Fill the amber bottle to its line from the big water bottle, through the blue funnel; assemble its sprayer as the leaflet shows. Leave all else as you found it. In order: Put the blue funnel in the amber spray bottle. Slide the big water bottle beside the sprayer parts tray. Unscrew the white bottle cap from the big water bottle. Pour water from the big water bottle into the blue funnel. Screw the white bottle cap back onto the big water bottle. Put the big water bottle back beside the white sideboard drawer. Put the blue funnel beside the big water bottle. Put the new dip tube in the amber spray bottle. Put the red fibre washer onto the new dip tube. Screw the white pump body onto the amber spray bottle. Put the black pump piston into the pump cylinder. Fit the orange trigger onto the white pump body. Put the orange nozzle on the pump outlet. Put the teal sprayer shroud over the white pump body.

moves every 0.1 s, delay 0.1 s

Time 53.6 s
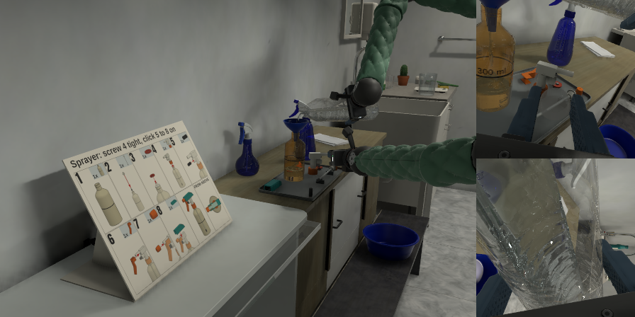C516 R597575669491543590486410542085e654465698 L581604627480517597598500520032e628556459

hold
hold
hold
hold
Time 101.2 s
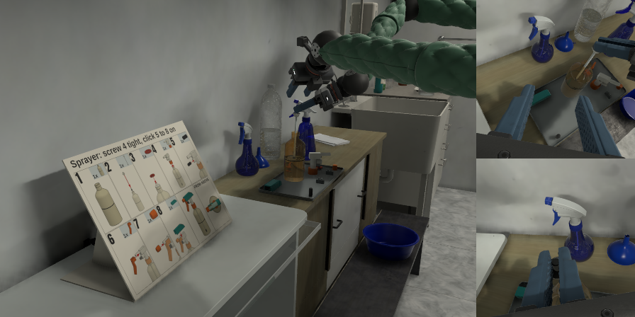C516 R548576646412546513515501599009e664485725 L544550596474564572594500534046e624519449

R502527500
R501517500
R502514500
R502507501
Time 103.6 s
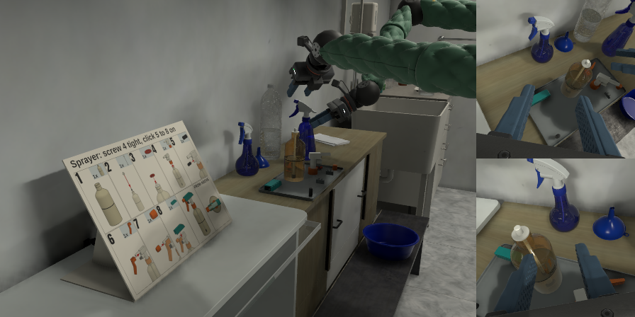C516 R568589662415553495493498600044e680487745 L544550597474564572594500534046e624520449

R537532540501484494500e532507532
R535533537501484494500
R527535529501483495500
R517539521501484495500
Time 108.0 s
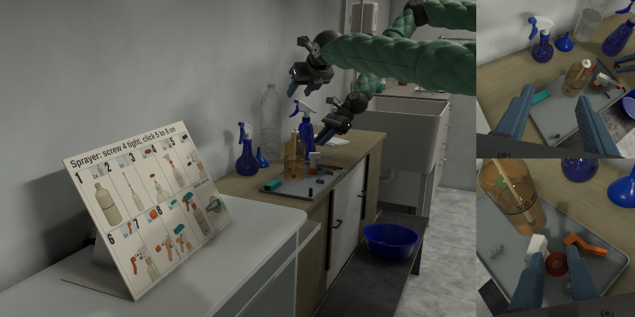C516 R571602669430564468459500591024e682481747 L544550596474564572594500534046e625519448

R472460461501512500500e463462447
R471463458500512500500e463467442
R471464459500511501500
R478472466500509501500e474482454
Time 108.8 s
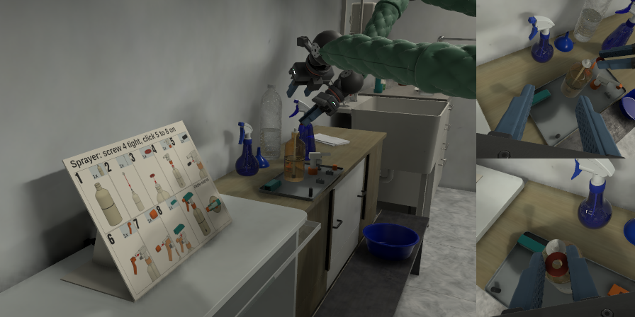C516 R555582647425564485480500598024e667463721 L544550597474564572594500534046e624520449

hold
hold
hold
hold
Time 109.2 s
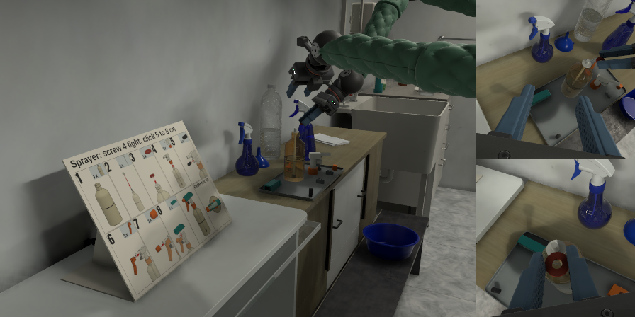C516 R555582646425564485480500598024e667463721 L544550596474564572594500534046e624519448

R503498500
hold
hold
hold
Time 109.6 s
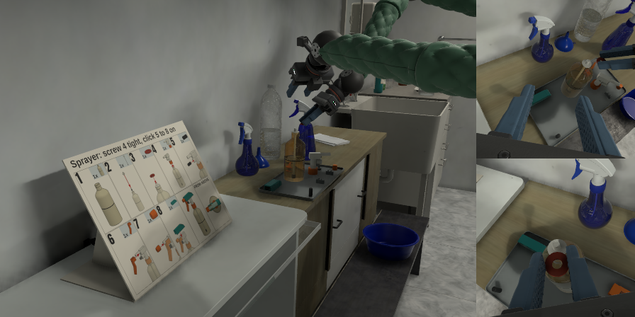C516 R555582646425564485480500598024e667463721 L544550596474564572594500534046e624519449

hold
R494500499
R487501497
R484502496
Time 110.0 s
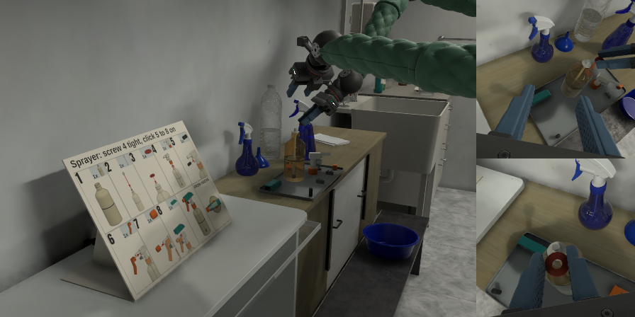C516 R552583646425564485480500598024e665463719 L544550596474564572594500534046e624519449

R485501497
R491503499
R498505501
R502506502
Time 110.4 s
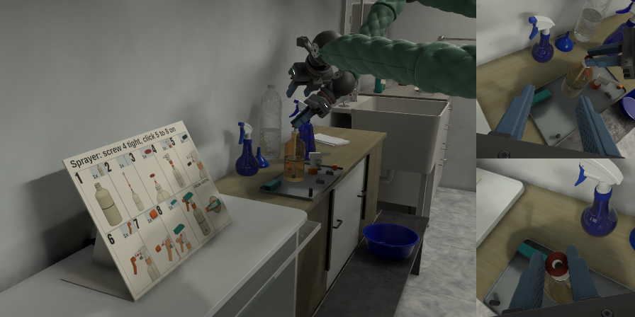C516 R548585645425564485480500598024e663465716 L544550596474564572594500534046e624519449

R502505501
R501503500
R501501500500500500516
hold
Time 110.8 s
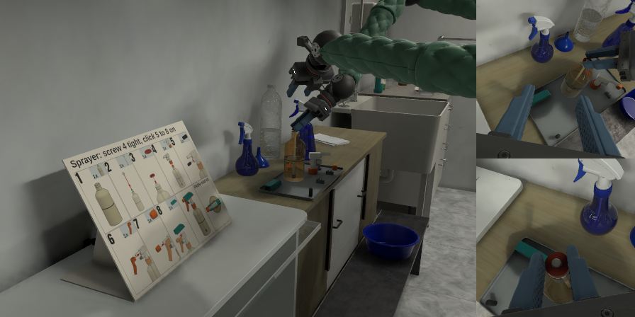C516 R547587645425564485480500598024e662467716 L544550596474564572594500534046e624519449

hold
hold
hold
hold
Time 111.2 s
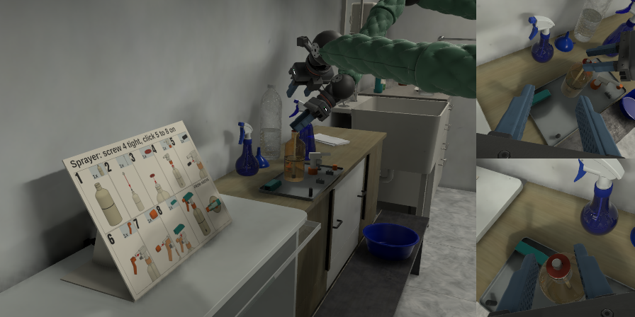C516 R548587645425564485480500598040e662467716 L544550596474564572594500534046e624519449

hold
hold
R502498501
hold
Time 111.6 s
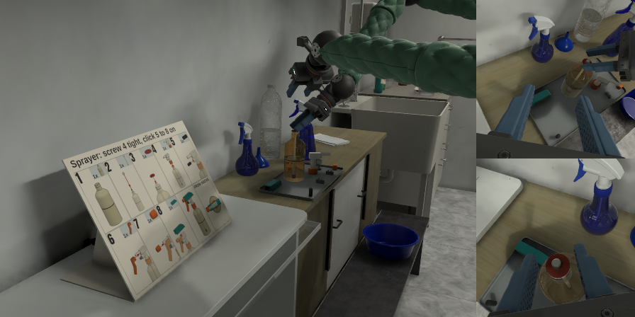C516 R548587645425564485480500598040e662467716 L544550596474564572594500534046e624519449

hold
hold
R505488501e500501501
R511477503e507496510 L503499503499499499497
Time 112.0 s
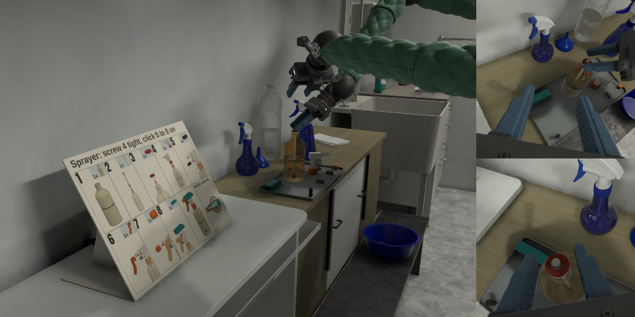C516 R548586645425564485480500598040e662467716 L544550596474564572594500534046e624519449

R523472508e513490516 L507506514497495495500
R537476513e518486520 L512515529495490490500
R547482518e522488525 L516524544493485485500
R552490520e525494530 L519529552491482481500
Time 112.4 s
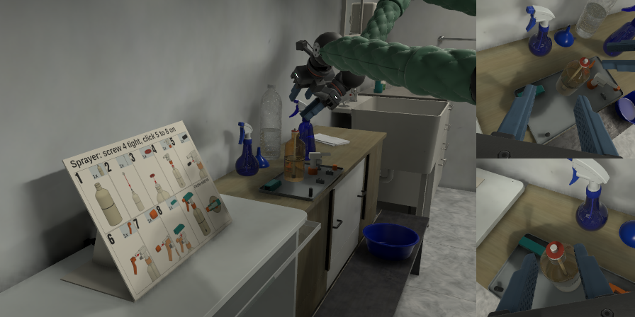C516 R558576649425564485480500598040e670462725 L547554604474570566590493543043e620522453

R555493522e527497532 L521533557489480480500
R555493521e528497531 L521532557489479481500
R556493521e530496530 L522531556489478482500
R556493520500500500500e534507536 L522531554489478483500
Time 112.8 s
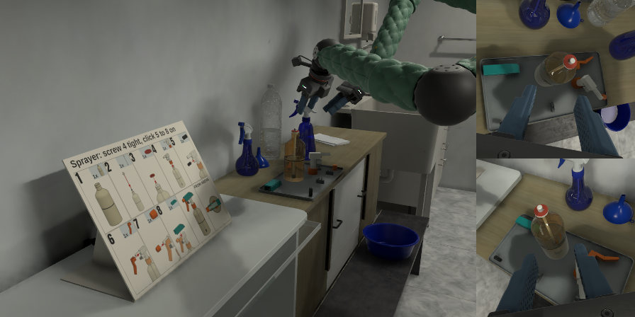C516 R583573658425564485480500598040e687458743 L556570629480587546566477571043e602533483

R557491520e540514541 L522531556488477484500
R554493520e541520541 L522531555487476485500
R543495516e535522534 L521533552487475486500
R530496511e524516522 L519536547486475487500
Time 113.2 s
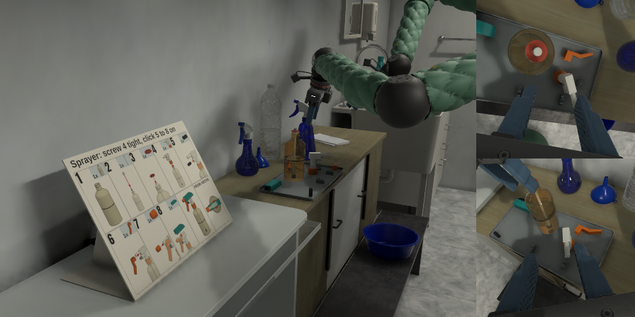C516 R604570666425564485480500598040e705464760 L564583652489596524534480592043e593541514

R515498504500501500500 L515545534486475489500
L511549521486476491500
R500499498500500500500 L507544507489480493500
L503530500493486496500
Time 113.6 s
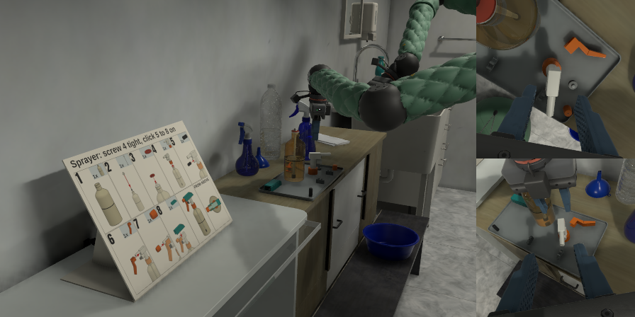C516 R607570667425564486481500598040e708465762 L569603662498600503500497600043e592549535

L501516497496493498500
L501504499
hold
hold
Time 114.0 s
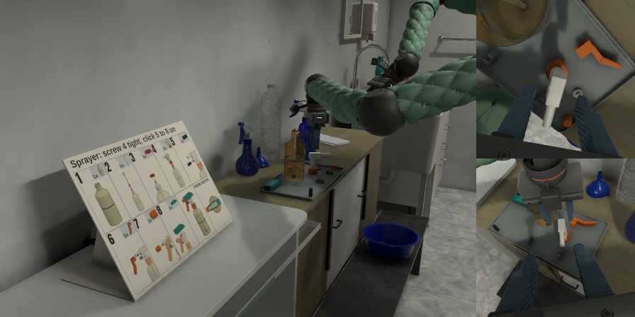C516 R608570668424564485481500598040e708465762 L569607662500600500494500600043e593551538

hold
R501499499
R501499498 L500499499
R501499497 L500499499
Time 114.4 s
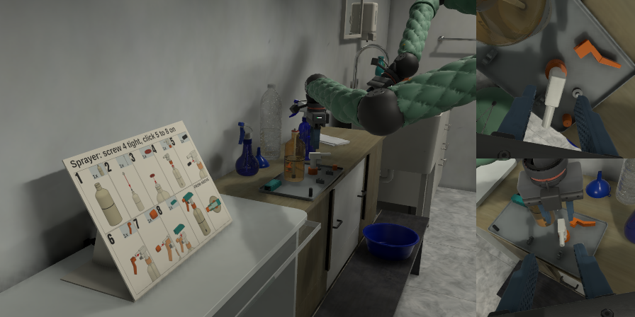C516 R607570667425564485481500598040e708465762 L569607662500600500494500600043e593551538

hold
hold
hold
L501506500500500500489
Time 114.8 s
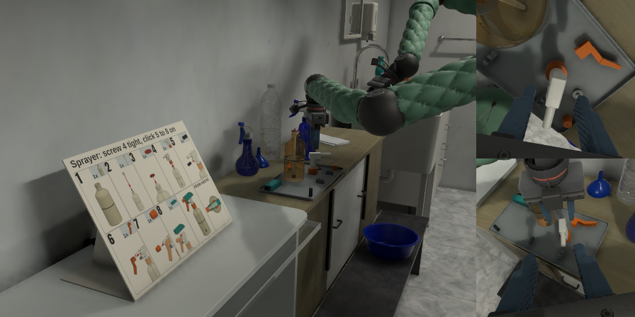C516 R607570667425564485481500598040e708465762 L569607662500600500494500600043e593551537

L502513501
L502517501
L501516500
L501515499
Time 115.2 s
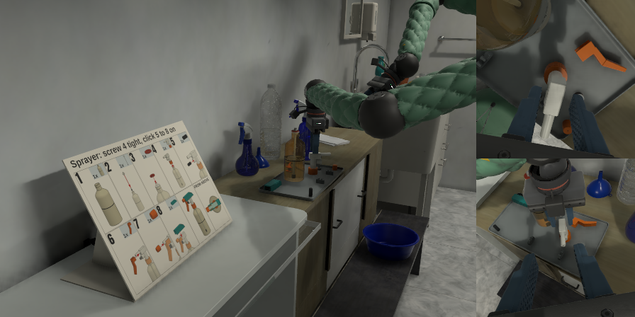C516 R607570667425564485481500598040e708465762 L569613662500600500494500600032e593553538

L502513499
L501507500
L501502500
hold
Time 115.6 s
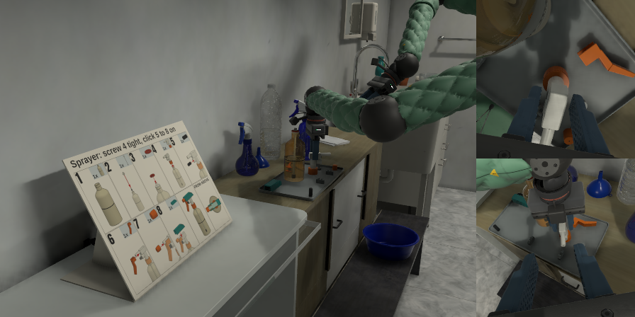C516 R607570667425564485481500598040e708465762 L569618662500600500494500600032e594555538

L501499499500500500468
hold
L501498500
L501498500
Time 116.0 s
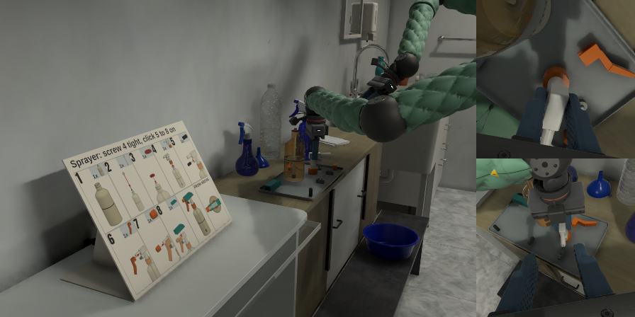C516 R607570667425564485481500598040e708465762 L569618662500600500494500600017e594556538

hold
hold
L501488500
L501476499
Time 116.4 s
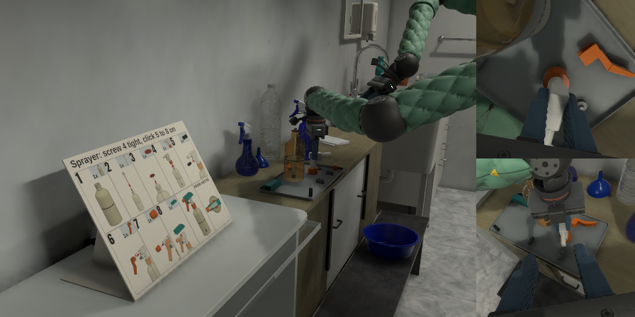C516 R607570667425564485481500598040e708465762 L569617662500600500494500600017e594555538

L500463499500497500500
R499500499500500500540 L498455497500492500500
R490508495500501502540 L494448494500481500500
R479517489499502504540 L491443491500471500500
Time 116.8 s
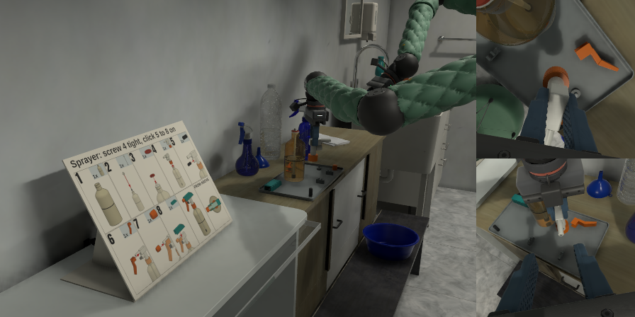C516 R606571666424563486481500598040e706467762 L568600661500600500481500598017e592549537

R467528483499504507540 L488440489500465500500
R459533480499504508533 L487441488500463500500
R456537479499505509500 L486443486500463500500
R456536479499505510500 L485447485500463500500e492473499
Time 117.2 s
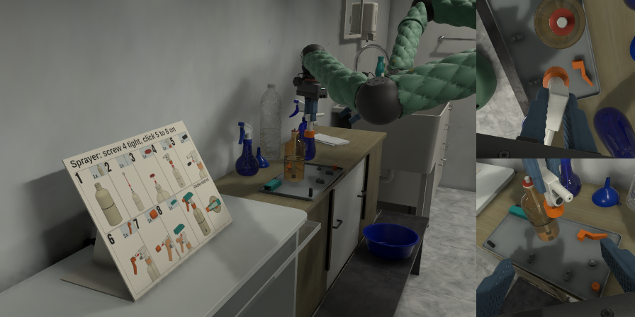C516 R592583660419557489486500599094e696482758 L563579657500600500441500580017e590544535

R457537478499505510500 L480457481500463500500e492469494
R457536478499504510500 L475469477500464500500e495477491
R457536479499504510500 L477486477500471500500
R459534480499505509500 L482497483500481500500
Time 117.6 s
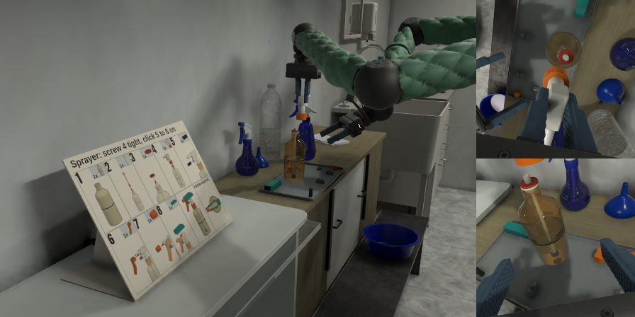C516 R574598652411546493492499600094e682506748 L554564649500600500409500541017e588533530

R467528484499504507500e479543470 L490501491499490500500
R478518490499503506500
R490507496
hold
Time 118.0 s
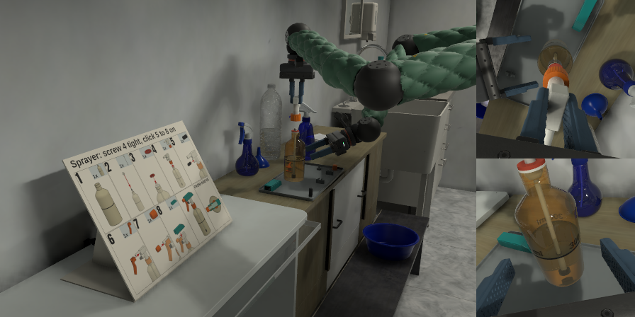C516 R561610646407538497497500600094e673524737 L549565646500600500404500529017e588533527

hold
hold
hold
hold
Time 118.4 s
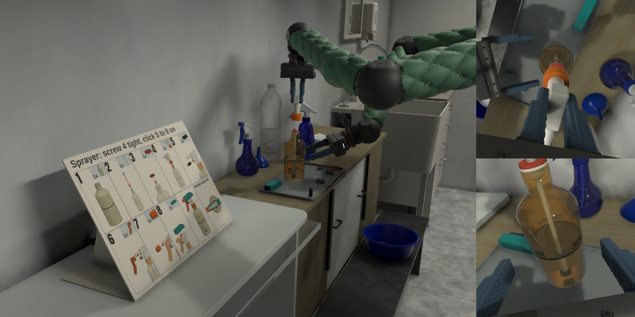C516 R561609645407537497497500600094e673524737 L550564645500600500404500529017e588533527

R501499502
L502499501
hold
hold
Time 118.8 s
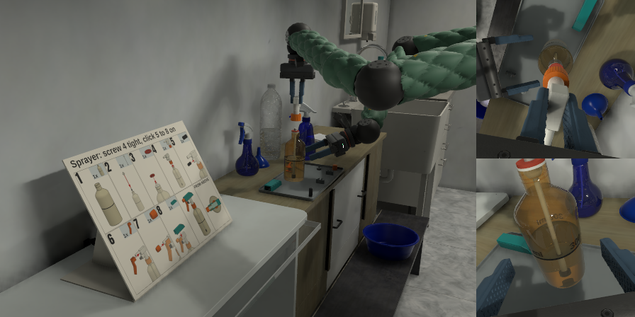C516 R561609646407537497497500600094e674524737 L550565646500600500404500529017e588533527

hold
hold
R489500500
R478501499500500500492
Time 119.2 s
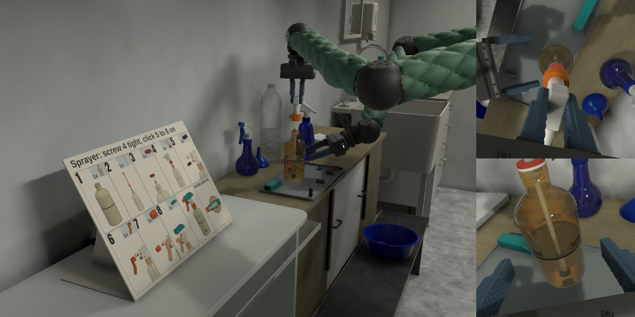C516 R559610646407537497497500600094e673524737 L550565646500600500404500529017e588533527

R473502498
R476501498
R478499500 L502498501
R482497500
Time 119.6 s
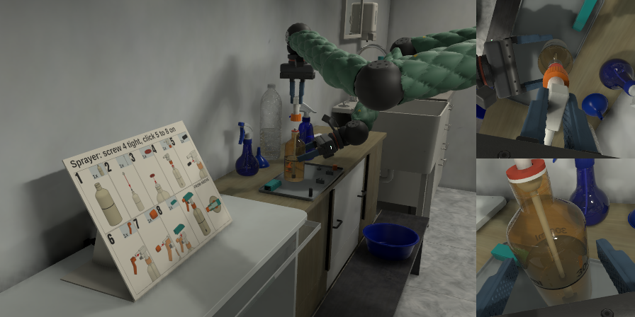C516 R548611646407537497497500600086e669525731 L549565646500600500404500529017e588533527

R490497500
R497498500
hold
R502498500500500500460
